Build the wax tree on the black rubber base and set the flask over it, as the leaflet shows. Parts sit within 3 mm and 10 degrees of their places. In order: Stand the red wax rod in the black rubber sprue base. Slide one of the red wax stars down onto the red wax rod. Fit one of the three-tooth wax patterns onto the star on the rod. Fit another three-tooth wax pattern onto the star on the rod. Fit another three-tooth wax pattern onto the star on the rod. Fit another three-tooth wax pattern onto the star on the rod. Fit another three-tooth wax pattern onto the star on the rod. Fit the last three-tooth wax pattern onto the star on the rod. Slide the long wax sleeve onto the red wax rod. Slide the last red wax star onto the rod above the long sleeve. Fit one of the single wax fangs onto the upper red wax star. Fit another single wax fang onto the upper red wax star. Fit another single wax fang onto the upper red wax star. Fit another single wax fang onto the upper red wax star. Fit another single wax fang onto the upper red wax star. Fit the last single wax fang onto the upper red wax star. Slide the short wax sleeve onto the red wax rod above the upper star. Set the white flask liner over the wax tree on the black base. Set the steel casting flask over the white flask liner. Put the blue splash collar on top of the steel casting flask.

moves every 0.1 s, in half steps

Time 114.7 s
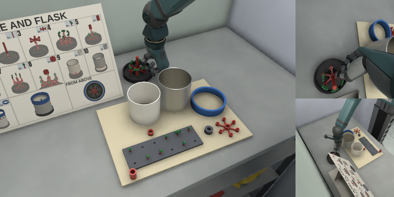C547 R496638414445578529570563465000t521524625i520539613m506540563e549524352

R492500491500524500500
R497500495500514500500t502501500
hold
Rt501501500
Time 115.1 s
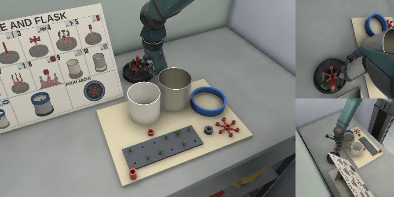C547 R496638413447578534566563459000t522525625i520540614m506540563e548524352

Rt500502500
Rt499502500
hold
Rt498502500i500500499
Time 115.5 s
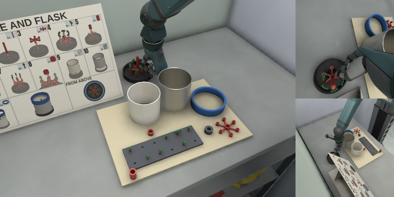C547 R496638413447578534566563459000t522525625i520540615m506540563e548524352

Ri500499499
hold
Rt500501500i500498499
hold
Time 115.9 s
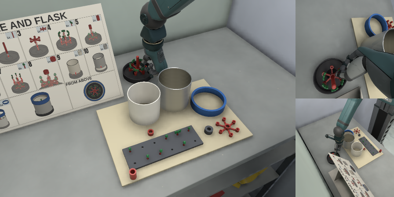C547 R496638413447578534566563459000t521525625i520540614m506540563e548524352

hold
hold
hold
Rt502496500i500501501
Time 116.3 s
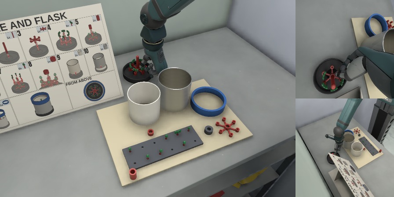C547 R496638413447578534566563459000t521525625i520540614m506540563e548524352

Rt503495500
Rt503495500
Rt500496500i500501501
Rt498497500
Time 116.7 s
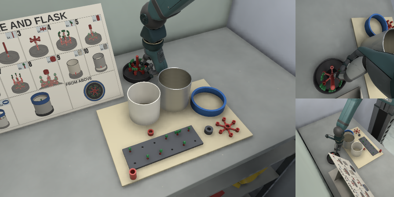C547 R496638413447578534566563459006t523520625i520541615m506540563e548524352

Rt497498500
hold
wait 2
R501498498t500502499
R503496497
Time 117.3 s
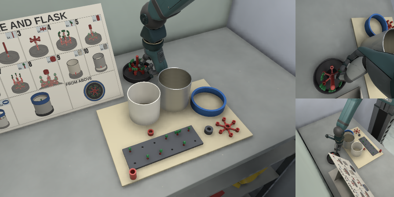C547 R496638413447578534566563459007t521519625i520541615m506540563e548524352

R504490498
R504482498
R503470500500498500500
R503462500500492500500
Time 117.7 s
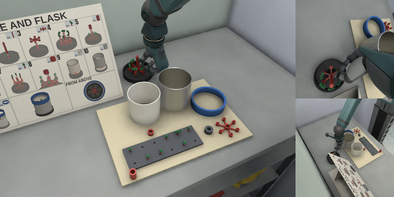C547 R496634412447578534566563460005t521520624i520541615m506540563e549520351

R510460500501472498500
R517462501500452497500
R522466502500432497500
R523470501500420497500
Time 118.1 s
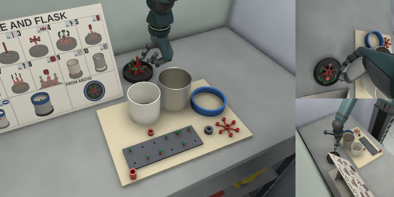C547 R499626412440578516577562483005t521520624i520541615m506540563e552512352

R523474501501412498500
R521476499501410498500
R518478497500408497500
R514480493500408497500
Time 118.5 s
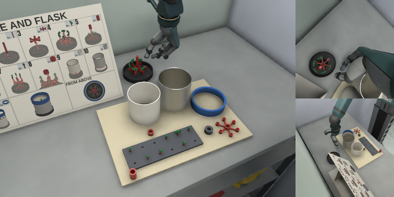C547 R504621410444580477572561533005t521520624i520541615m506540563e556508353

R510482488501408498500
R510484485501408498500
R507484482501408498500
R502484478500408497500
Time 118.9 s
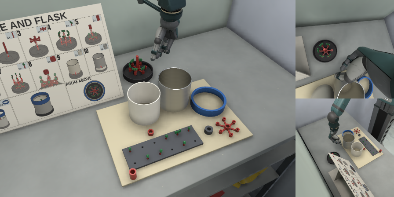C547 R507618406471580448537559572005t521520624i520541615m506540563e557506353

R500486472500408497500
R501488467501408498500
R499490463501408498500
R497490459500408497500
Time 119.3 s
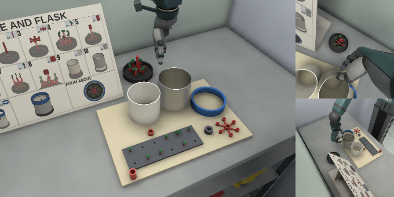C547 R508615399510581442485559579005t521520624i520541615m506540563e555503351

R496490458500408497500
R497492453500408497500
R496492451500408500500
R498494449500408500500
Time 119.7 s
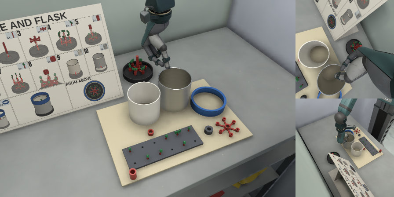C547 R509613390545581461439559553005t521520624i520541615m506540563e552499346

R499496448498408499500
R500496446498408499500
R502498444498408499500
R504500444498408499500
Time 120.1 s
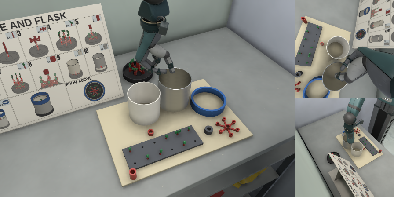C547 R509613380560580498420560503005t521520624i520541615m506540563e549494339

R507502444498410499500
R510504444498408499500
R512506445498408499500
R515510447498410499500
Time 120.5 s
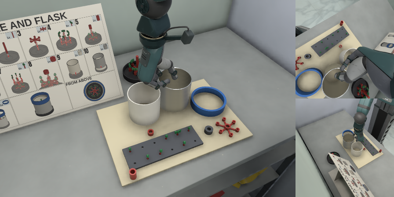C547 R510613370549580535436560453005t521520624i520541615m506540563e547488332

R517514447497410497500
R519516448497408497500
R522520451497408497500
R524524455497408500500
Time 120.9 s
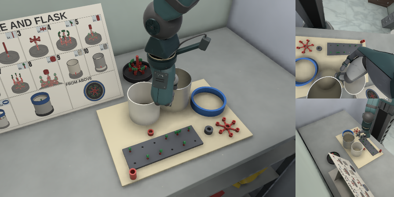C547 R512616361522580556473560425005t521520624i520541615m506540563e547484326

R527530458497408500500
R529534459496410499500
R529538462496412499500
R527544467496416499500
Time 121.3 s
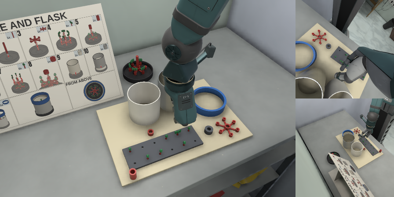C547 R517624351480581554532558425005t521520624i520541615m506540563e545484324

R523546472496426499500
R518546478497440500500
R513542485497460500500
R508534491498476499500
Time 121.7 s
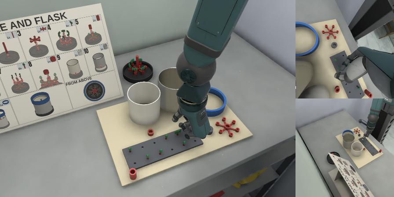C547 R520634346459583539561556445005t521520624i520541615m506540563e542489326

R504520495
R501506498500496500500
hold
hold
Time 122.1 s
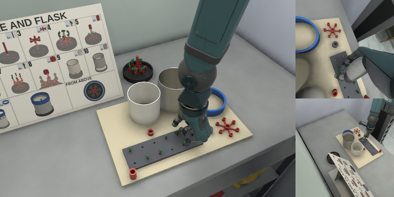C547 R520636345457583536564556448005t521520624i520541615m506540563e541491326

Ri500499498
hold
Ri500499499
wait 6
R502514501500502500500t500501500
R502526501
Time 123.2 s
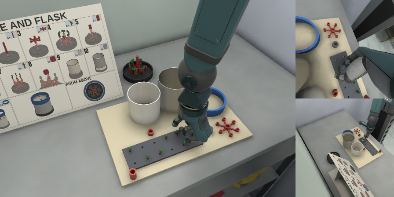C547 R521637345457583536564556447005t521521624i520540614m506540563e541492327

R499526502
R500520500
R500512500
hold
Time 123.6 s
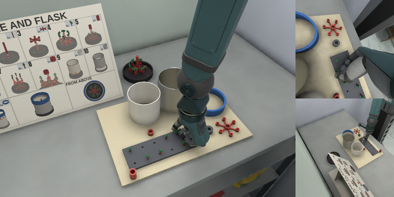C547 R520642345458583536564556447004t521521624i520540614m506540563e539496328

hold
hold
hold
Rt498502500
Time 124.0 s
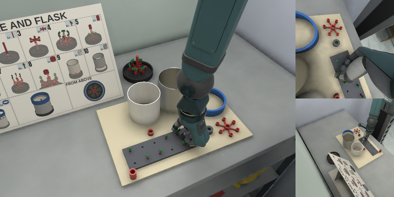C547 R520642345458583537564556447004t521521624i520540614m506540563e539496328

hold
Rt499502500
Rt500502500
Rt500502500
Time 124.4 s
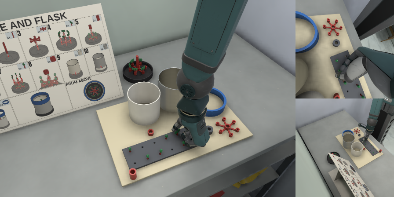C547 R520642345458583537564556447002t520523624i520540614m506540563e539496328

Rt500502500
Rt501502500
Ri500499500
hold
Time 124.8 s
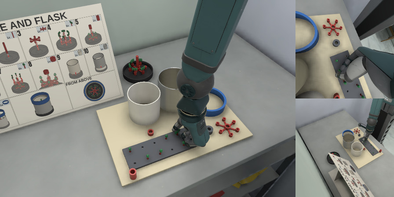C547 R520642345458583537564556447001t520524625i520540614m506540563e539496328

hold
Rt501502500i500499499
hold
R500496500i500500499
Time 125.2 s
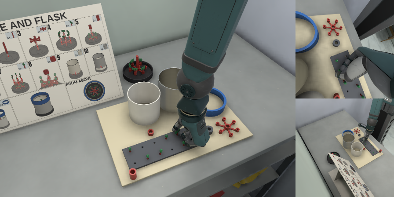C547 R520642345458583537564556447001t521524625i520539614m506540563e539496328

R500490500
R500488500
R500486500
R500480500
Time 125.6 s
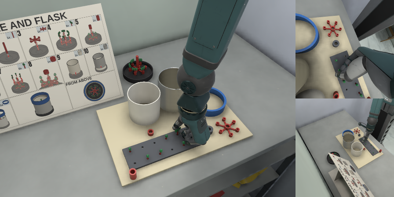C547 R520639345458583537564556447001t521524625i520540613m506540563e540494327

R500476500
R502484501
hold
R500500500
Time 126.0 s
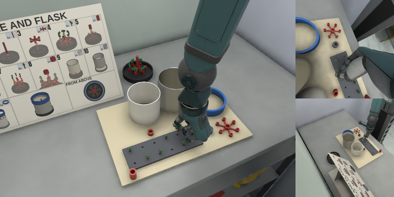C547 R520636345458583536564556447001t521524625i520540613m506540563e541491327

hold
R500496500500502500500
R499482504500508500500
R495466509500518500500
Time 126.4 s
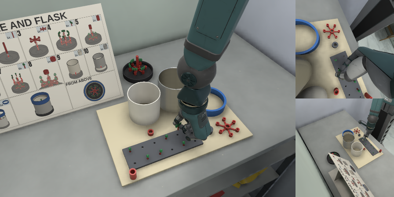C547 R520634346459583538562556445001t521524625i520540613m506540563e542490326

R490452518503536500500
R486444527503552500500
R481442539503568500500
R476444548503580497500
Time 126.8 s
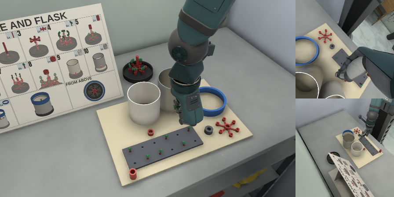C547 R518622353479582553534557426001t521524625i520540613m506540563e546483325

R474448554504586498500
R473454555503588500500
R474462557503590500500
R475470559503590500500
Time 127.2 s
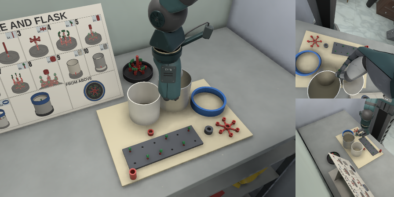C547 R514613365516581557484559421001t521524625i520540613m506540563e549482327

R475478562504590501500
R478482565504588501500
R481488564503588503500
R482492566503588503500
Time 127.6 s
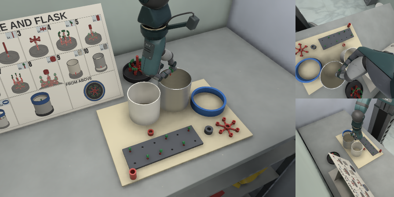C547 R511609377548580537439560448001t521524625i520540613m506540563e549487334

R485496565503590503500
R489500564503590503500
R493504562505588504500
R496506559505588504500
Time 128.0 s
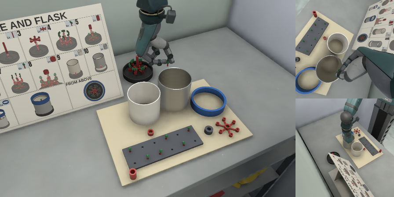C547 R509610390560580503420560497001t521524625i520540613m506540563e550496342

R499508558502590504500
R501510555502590504500
R503514554502588504500
R502516551502588504500
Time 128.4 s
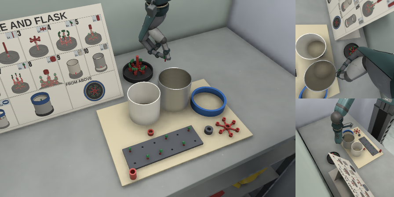C547 R509612400548581467434558547001t521524625i520540613m506540563e553503349

R504518549502588504500
R503518547502588504500
R501520542499588504500
R500522541499590504500
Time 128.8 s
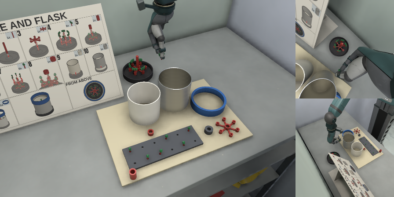C547 R508616408516582445475557578001t521524625i520540613m506540563e555510354

R495524537499590504500
R494526536499590504500
R491530534499588504500
R487532531499588504500
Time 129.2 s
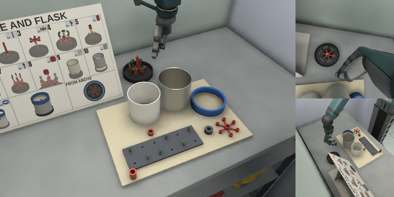C547 R505622416477581446526558577001t521524625i520540613m506540563e557517357

R483534527499586504500
R481536526499580504500
R481538520497570503500
R483536517499558502500
